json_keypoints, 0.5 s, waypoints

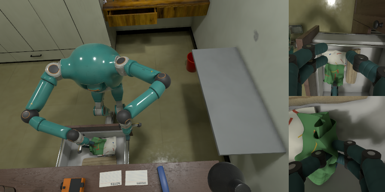R 513 -70 659, -1 9 -100, -1 -100 -9, 0, tips 0 -13 144, 12 0 145, -12 1 145. L 516 248 876, 1 -1 -100, 100 -3 1, 28, tips 0 23 145, 12 -22 146, -12 -22 147. Base. Camera 858 371 1840, -53 -1 -85, 5 100 -5
{"right": {"points": [513.6, -81.1, 778.9, 513.0, -59.9, 660.4, 512.7, -79.8, 658.5], "thumb": [0.0, -13.4, 144.1], "index": [11.5, 0.4, 145.0], "middle": [-11.5, 0.8, 145.4]}, "left": {"points": [515.6, 250.1, 995.7, 540.2, 247.6, 875.9, 492.5, 249.0, 875.6], "thumb": [0.0, 22.8, 145.3], "index": [11.5, -22.1, 146.5], "middle": [-11.5, -21.8, 146.5]}, "base": [0.0, 0.0, 0.000]}

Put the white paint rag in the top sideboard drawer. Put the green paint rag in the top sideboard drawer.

{"right": {"points": [513.3, -106.7, 762.2, 512.7, -79.6, 644.9, 512.5, -99.4, 642.0], "thumb": [0.0, 3.6, 134.9], "index": [11.5, -12.4, 137.7], "middle": [-11.5, -13.0, 137.9]}, "left": {"points": [515.6, 250.0, 995.7, 540.3, 247.6, 875.9, 492.4, 249.0, 875.6], "thumb": [0.0, 22.7, 145.3], "index": [11.5, -22.9, 146.5], "middle": [-11.5, -21.7, 146.6]}, "base": [0.2, 0.2, 0.000]}
